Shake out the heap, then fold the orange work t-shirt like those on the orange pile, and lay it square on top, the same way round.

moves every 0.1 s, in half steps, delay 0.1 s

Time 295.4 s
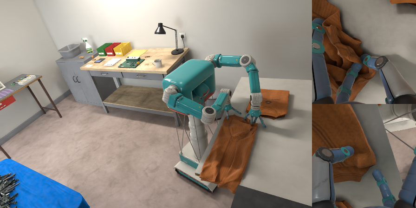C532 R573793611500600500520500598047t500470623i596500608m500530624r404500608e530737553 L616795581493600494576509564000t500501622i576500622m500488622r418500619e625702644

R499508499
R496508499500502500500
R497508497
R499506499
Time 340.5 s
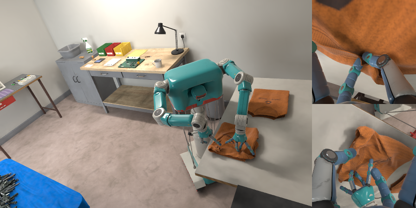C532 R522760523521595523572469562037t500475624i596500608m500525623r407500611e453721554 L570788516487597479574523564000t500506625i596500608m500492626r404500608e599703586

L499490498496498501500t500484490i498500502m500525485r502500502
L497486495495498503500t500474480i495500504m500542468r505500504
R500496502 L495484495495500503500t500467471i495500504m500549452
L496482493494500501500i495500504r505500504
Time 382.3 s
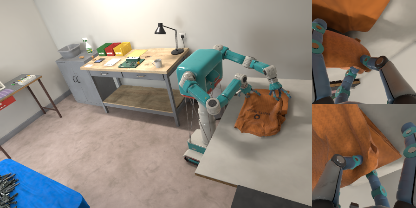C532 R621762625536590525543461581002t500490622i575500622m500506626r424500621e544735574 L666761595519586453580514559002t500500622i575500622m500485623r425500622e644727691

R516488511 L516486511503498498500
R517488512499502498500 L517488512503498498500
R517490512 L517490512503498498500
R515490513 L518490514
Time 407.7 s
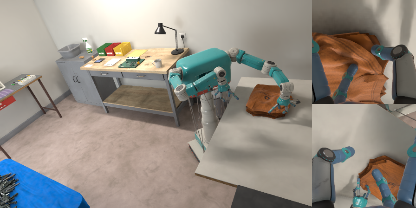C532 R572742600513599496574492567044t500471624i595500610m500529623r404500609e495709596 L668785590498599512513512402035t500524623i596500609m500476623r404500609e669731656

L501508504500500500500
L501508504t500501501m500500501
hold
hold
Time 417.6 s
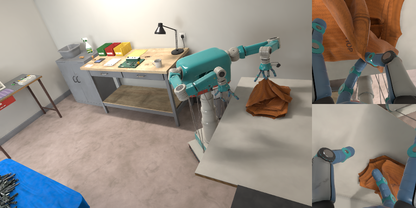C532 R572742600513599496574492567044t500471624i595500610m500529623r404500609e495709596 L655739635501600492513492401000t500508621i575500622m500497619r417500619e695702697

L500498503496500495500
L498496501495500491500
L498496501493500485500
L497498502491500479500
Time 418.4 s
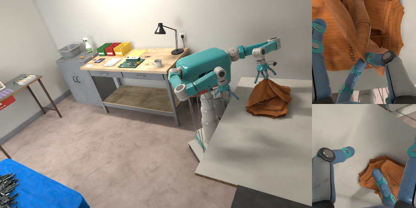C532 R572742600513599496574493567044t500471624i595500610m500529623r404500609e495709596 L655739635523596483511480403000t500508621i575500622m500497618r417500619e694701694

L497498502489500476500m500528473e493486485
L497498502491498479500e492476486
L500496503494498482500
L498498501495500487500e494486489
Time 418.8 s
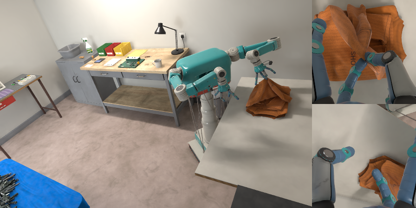C532 R572742600513599496574493567044t500471624i595500610m500529623r404500609e495709596 L655739635540588476507470405000t500508621i575500622m500498618r417500619e692698690

L500500503497500492500m500527474
hold
Lt500476481
hold
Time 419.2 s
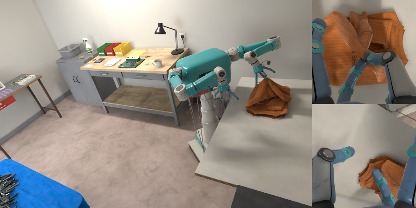C532 R572742600513599496574493567044t500471624i595500610m500529623r404500609e495709596 L655739635545585473505467406000t500508621i575500622m500498618r417500619e691697689

L498496501
hold
hold
hold
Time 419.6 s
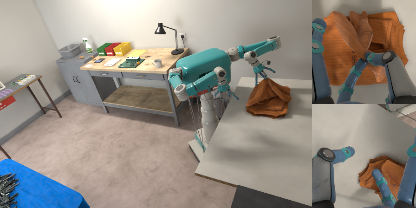C532 R572742600513599496574492567044t500471624i595500610m500529623r404500609e495709596 L655739635545585473505468406000t500508621i575500622m500498618r417500619e691697689

hold
hold
hold
L498498507503500508500
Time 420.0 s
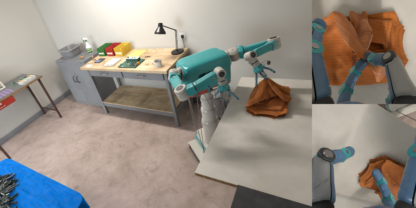C532 R572742600513599496574492567044t500471624i595500610m500529623r404500609e495709596 L655739635545585473505468406000t500508621i575500622m500498618r417500619e691697689

L497498512508500514500
L498496514510500515500
L496498514508500517500
L497498515509500518500
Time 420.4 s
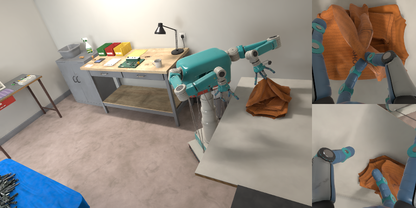C532 R572742600513599496574492567044t500471624i595500610m500529623r404500609e495709596 L655739637537590478508474404000t500508621i575500622m500498618r417500619e692696693

L495498517511500517500
L495498517511500517500
L495500517511500517500e504494522
L494502518509500518500e503494523
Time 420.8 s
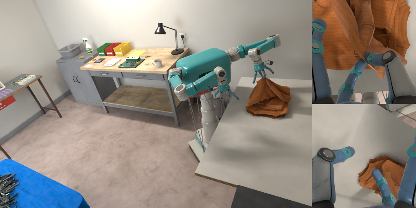C532 R572742600513599496574492567044t500471624i595500610m500529623r404500609e495709596 L653739640526595485511481402000t500508621i575500622m500498618r417500619e693696696

L494502518509500518500e503494523
L495502519511500517500e503498520
L495500519511500517500
L493502521511500517500
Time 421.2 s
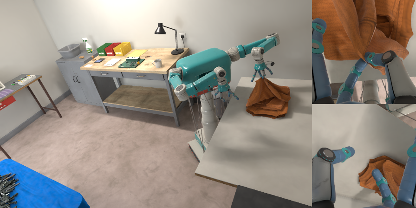C532 R572742600513599496574492567044t500471624i595500610m500529623r404500609e495709596 L652741644512599493513492401000t500508621i575500622m500498618r417500619e694695702

L492504522511500514500
L490508523513500513500
L490508523513500513500
L491510525511500514500
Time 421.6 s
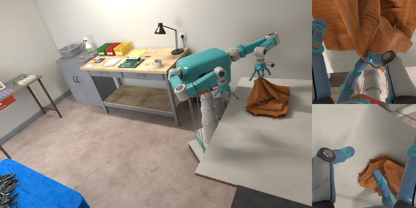C532 R572742600513599496574492567044t500471624i595500610m500529623r404500609e495709596 L650742649501600502514502401000t500508621i575500622m500498618r417500619e694695704

L490512526511500514500
L490512526511500514500
L490514526511500514500
L491514525513500513500
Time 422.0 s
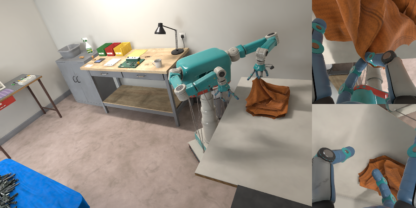C532 R572742600513599496574492567044t500471624i595500610m500529623r404500609e495709596 L648745654490599510513512402000t500508621i575500622m500498618r417500619e695696708

L490516523513500513500
L489516521511500511500
L489516524510500510500
L489518524511500507500
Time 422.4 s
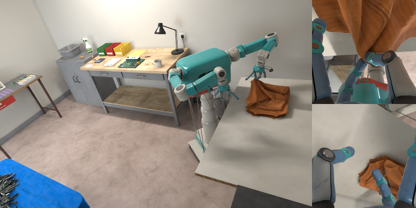C532 R572742600513599496574492567044t500471624i595500610m500529623r404500609e495709596 L645749659481596519511522403000t500508621i575500622m500498618r417500619e695697709

L489520524511500507500
L489520524511502507500
L490520523511502507500
L489520521512500509500
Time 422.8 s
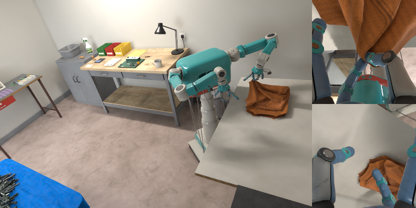C532 R572742600513599496574492567044t500471624i595500610m500529623r404500609e495709596 L643754664476593527509530405000t500508621i575500622m500498618r417500619e696699710

L489520521512500509500
L491518517511500507500
L491514515508500507500
L493512513507500505500
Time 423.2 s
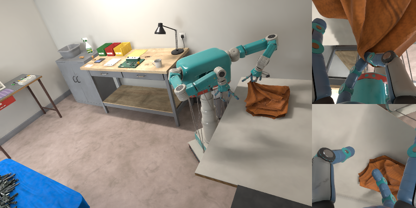C532 R572742600513599496574492567044t500471624i595500610m500529623r404500609e495709596 L641759669471589535508538408000t500508621i575500622m500498618r417500619e696702710

L493512513505500503500
L493510511505500503500
L496508508
L498504504501500502500
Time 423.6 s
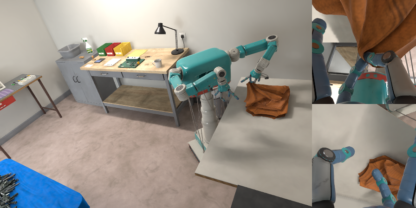C532 R572742600513599496574492567044t500471624i595500610m500529623r404500609e495709596 L639761671468587538506542410000t500508621i575500622m500498618r417500619e696703709

hold
hold
hold
L502488496496500498500
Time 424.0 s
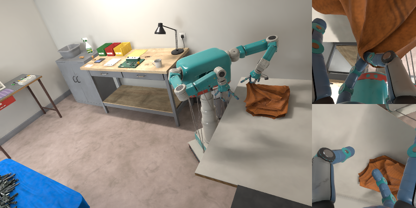C532 R572742600513599496574492567044t500471624i595500610m500529623r404500609e495709596 L639762671468587538506542410000t500508621i575500622m500498618r417500619e696703709

L505478491493500495500
L507474487492500493500
L508474484493500495500
L509476483493500495500
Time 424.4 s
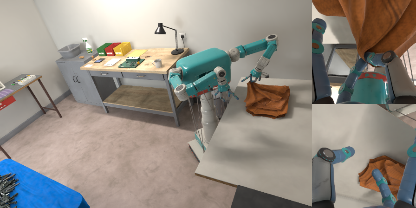C532 R572742600513599496574493567044t500471624i595500610m500529623r404500609e495709596 L641758668471590534508538408000t500508621i575500622m500498618r417500619e696701709

L508476481492500493500
L510476480491500492500
L511474479490500490500
L511474476490500490500
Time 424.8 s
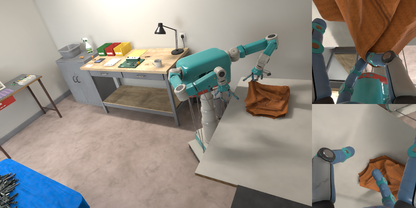C532 R572742600513599496574493567044t500471624i595500610m500529623r404500609e495709596 L643753663477593528510531405000t500508621i575500622m500498618r417500619e696700708

L512472473488502491500
L512472470488500491500
L512474470488500491500
L512476470490500490500
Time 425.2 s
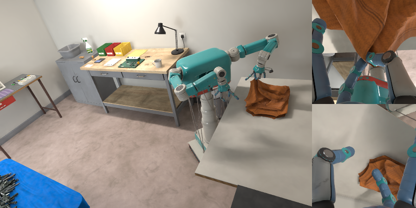C532 R572742600513599496574493567044t500471624i595500610m500529623r404500609e495709596 L646748656483596520511522403000t500508621i575500622m500498618r417500619e695698706

L512478470489500489500
L511484469487500490500
L511490469488500491500e497494487
L509494470492500493500
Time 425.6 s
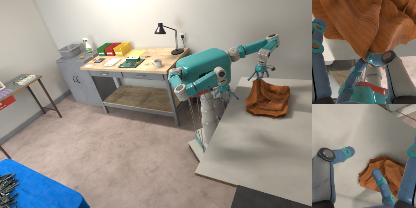C532 R572742600513599496574493567044t500471624i595500610m500529623r404500609e495709596 L649745649490599512513513402000t500508621i575500622m500498618r417500619e695697702

L508496468493500495500
L508498468495500494500
L508498468496500495500
L507498467496500495500
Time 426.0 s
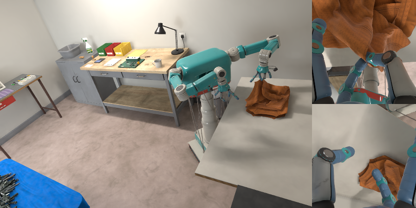C532 R572742600513599496574493567044t500471624i595500610m500529623r404500609e495709596 L651744643494599508513509401000t500508621i575500622m500498618r417500619e694698698

L507500464496500495500
L507500464495500497500
L507500467495500497500
L507498467495500494500
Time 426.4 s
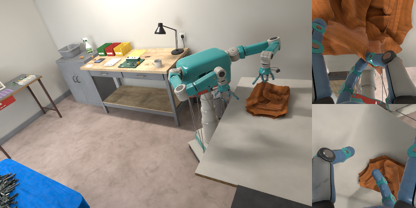C532 R572742600513599496574493567044t500471624i595500610m500529623r404500609e495709596 L653745634497600505513506401000t500508621i575500622m500498617r417500619e693700691

L507498467496500495500
L506502465
L507504467
L507508467502500499500
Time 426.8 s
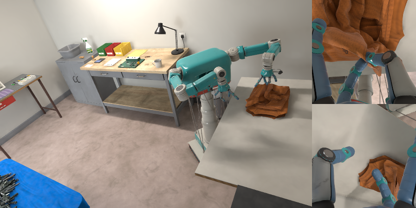C532 R572742600513599496574493567044t500471624i595500610m500529623r404500609e495709596 L654746627499600504513504401000t500508621i575500622m500498617r417500619e692701687

L507512467
L506516465503500500500
L506518465
L507518467503500500500
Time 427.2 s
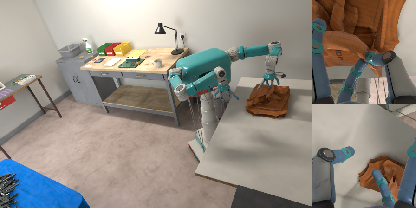C532 R572742600513599496574493567044t500471624i595500610m500529623r404500609e495709596 L656749618499600506513506401000t500508621i575500622m500498617r417500619e689705679

L507520469
L507520469
L509520470503500500500
L509520470
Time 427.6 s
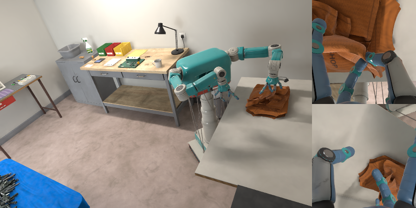C532 R572742600513599496574493567044t500471624i595500610m500529623r404500609e495709596 L658754611499600508513509401000t500508621i575500622m500498617r417500619e686708673

L509522470503500500500
L511522471503500500500
L512522470503500500500
L512524470503500500500
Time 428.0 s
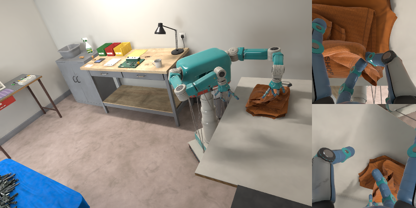C532 R572742600513599496574493567044t500471624i595500610m500529623r404500609e495709596 L660759604498599511513511402000t500508621i575500622m500498617r417500619e682711667

L512526473503500500500
L513526475503500500500
L511524476
L511522479502500499500
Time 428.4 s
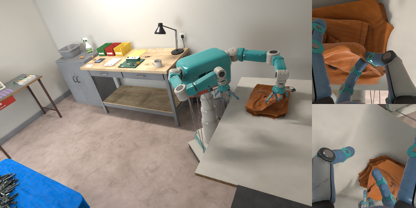C532 R572742600513599496574493567044t500471624i595500610m500529623r404500609e495709596 L663765597498599513513514402000t500508621i575500622m500498617r417500619e678714661

L511520481504500499500
L509518483
L509518485
L510516487
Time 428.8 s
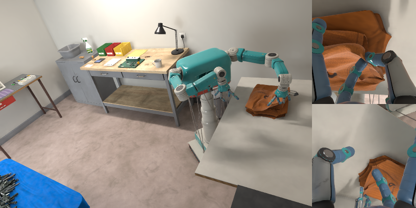C532 R572742600513599496574492567044t500471624i595500610m500529623r404500609e495709596 L665770593498599516513516402000t500508621i575500622m500498617r417500619e674716657

L509516488500500500500
L509516488502500499500
L507514489
L507512492500500500500
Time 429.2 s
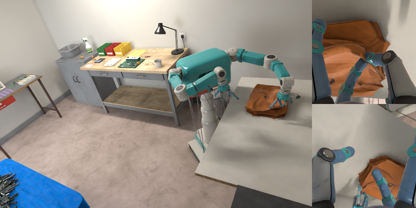C532 R572742600513599496574492567044t500471624i595500610m500529623r404500609e495709596 L667774590498599517513517402000t500508621i575500622m500498617r417500619e670718654

L506510495
L503506498
hold
hold
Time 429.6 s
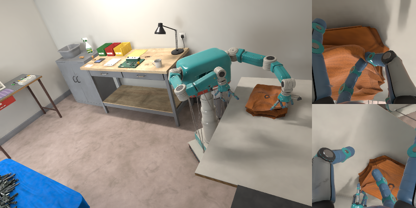C532 R572742600513599496574493567044t500471624i595500610m500529623r404500609e495709596 L668776589498599516513517402000t500508621i575500622m500498617r417500619e669719653

L500496503
hold
L500496503501500502500
hold
L500498500
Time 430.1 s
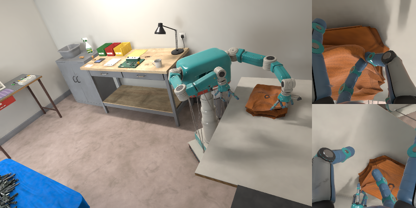C532 R572742600513599496574492567044t500471624i595500610m500529623r404500609e495709596 L668776590497598517513517402000t500508621i575500622m500498617r417500619e669719653

L499500498
L500504497499500498500
L500508497
L503512498497500500500
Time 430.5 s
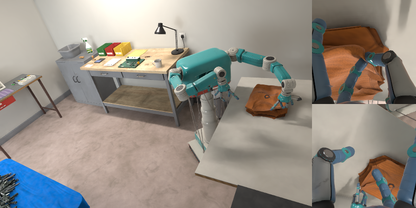C532 R572742600513599496574492567044t500471624i595500610m500529623r404500609e495709596 L668777589498599517513517402000t500508621i575500622m500498617r417500619e668720652

L502514496
L503512495497500500500
L502512496
L502512496497500500500
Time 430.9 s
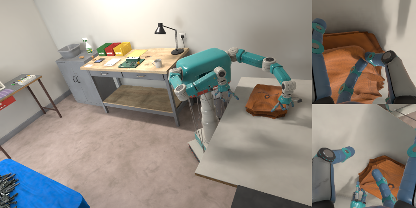C532 R572742600513599496574492567044t500471624i595500610m500529623r404500609e495709596 L669780587498599515513515402000t500508621i575500622m500498617r417500619e667721652

L502512496
L500508497
L500504500499500498500
L500500500
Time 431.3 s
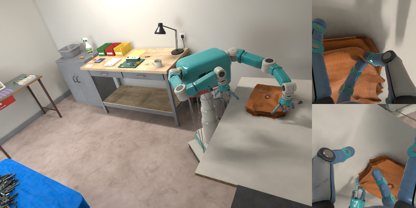C532 R572742600513599496574492567044t500471624i595500610m500529623r404500609e495709596 L669783586498599514513514402000t500508621i575500622m500498617r417500619e666723651

hold
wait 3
Lt500478482i501500500m500525477r497500498
Lt500489491i507500497m500511490r496500497
Lt500507500i513500493m500489503r491500493
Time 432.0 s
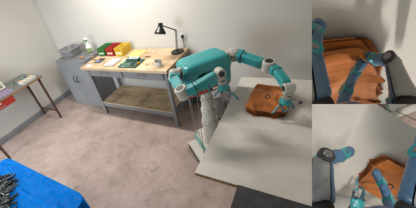C532 R572742600513599496574492567044t500471624i595500610m500529623r404500609e495709596 L669783586498599514513514402000t500509621i578500621m500498617r416500618e666723651

Lt500516502i515500491m500477506
L500496503t500518503i513500491m500474507
Lt500512502i509500493m500482504
Lt500504501m500493501
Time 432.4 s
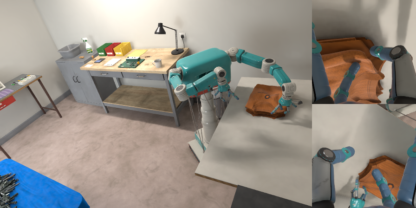C532 R572742600513599496574492567044t500471624i595500610m500529623r404500609e495709596 L669783586498599514513514402037t500526623i593500611m500476623r412500615e666723651

Li503500497m500499500r495500496
Lt500499500
hold
Li503500497
L500494500i503500497
Lr497500497
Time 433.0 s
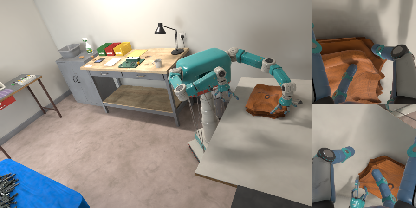C532 R572742600513599496574492567044t500471624i595500610m500529623r404500609e495709596 L669783586498599514513514402038t500526623i594500611m500474623r410500614e666723651

L498494501
L500494503r496500497
L500492503
L498490501
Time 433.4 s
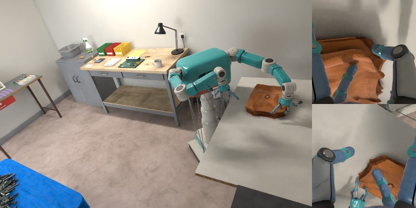C532 R572742600513599496574492567044t500471624i595500610m500529623r404500609e495709596 L669782586498599514513514402038t500526623i594500611m500474623r408500612e666722651

L500486500r497500497
L500480500r497500497
L500474500r497500497
L500468500r498500498
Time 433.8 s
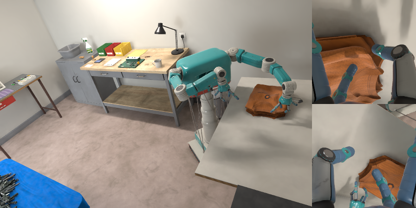C532 R572742600513599496574492567044t500471624i595500610m500529623r404500609e495709596 L669779586498599514513514402038t500526623i594500611m500474623r407500612e666721651

L499462498
L497458500
L496452498r498500498
L499452498r496500496
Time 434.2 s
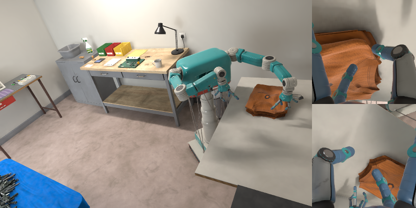C532 R572742600513599496574492567044t500471624i595500610m500529623r404500609e495709596 L669770586498599514513514402038t500526623i594500611m500474623r408500613e666716651

L499454498
L498460501
L498466501
L500474500
